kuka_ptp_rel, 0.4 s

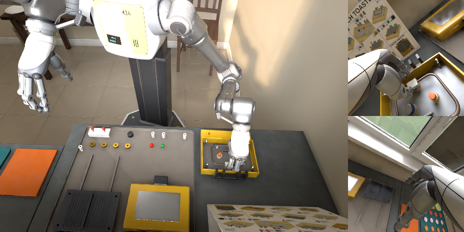R joints 106 40 -66 98 -104 94 -100, 561 38 442, 0 0 -100, 100 0 0, 104, tips 9 -10 133, 25 112 135, 7 113 135, -11 113 131. L joints -19 38 20 125 35 -74 16, 409 563 69, 2 1 -100, -97 -23 -2, 27, tips 15 -29 134, 26 -73 136, 7 -73 135, -11 -43 70. Torso joints 721. Base. Camera 856 467 836, -61 -20 -77, -30 95 0

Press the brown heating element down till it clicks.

L: PTP_REL {A1 0.24, A2 0.49, A3 0.05, A4 -0.15, A5 0.64, A6 -0.77, A7 0.27}
L: GRIP(26.4)
L: SET_index({index_x -0.2, index_y 2.1, index_z -0.3})
L: SET_middle({middle_x 0.3, middle_y 2.1, middle_z 0.1})
L: SET_ring({ring_x 0.0, ring_y -0.1, ring_z 1.5})
